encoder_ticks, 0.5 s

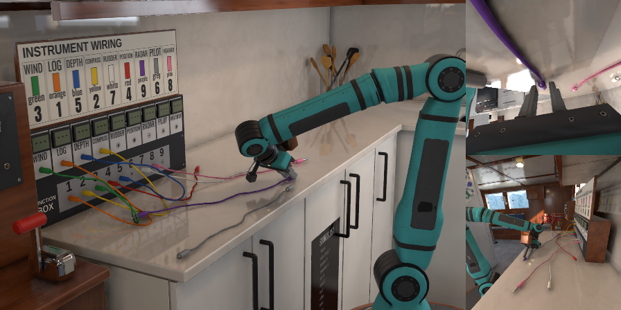R joints -23 -15 126 -38 102 134, 433 -2 20, -23 -73 -64, 96 -29 0, 23. Camera -210 1647 541, 44 -86 -25, -89 -45 -2
1790,1876,3479,1621,3210,3568,23

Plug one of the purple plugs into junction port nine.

1793,1877,3483,1623,3207,3572,0
